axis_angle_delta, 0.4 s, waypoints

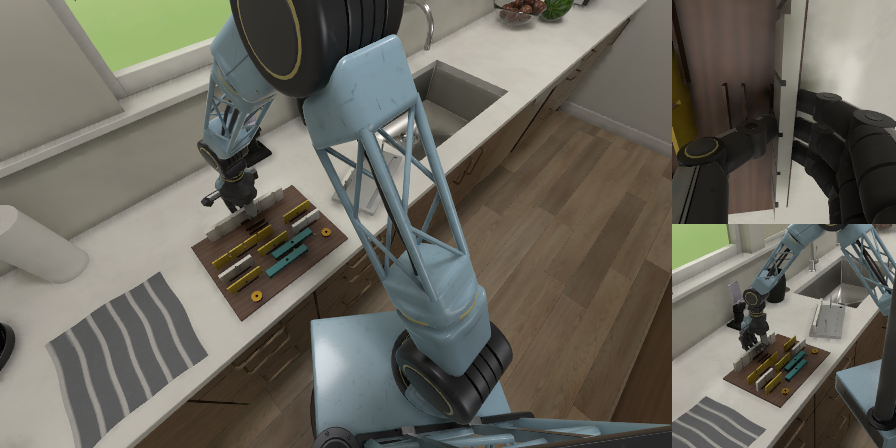R 567 425 971, 12 9 -99, 80 57 15, 8, tips 0 -17 175, 30 15 178, 0 15 178, -30 14 178. Camera 11 196 1678, 55 -6 -83, -11 -99 0

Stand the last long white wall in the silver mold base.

position: 0.1 -0.7 2.5; rotation: -0.01 0.01 -1.00 2.2; gripper: 0.0; thumb: 0.0 2.8 -1.5; index: 0.0 -1.4 -0.6; middle: 0.0 -1.3 -0.5; ring: 0.0 -1.5 -0.7
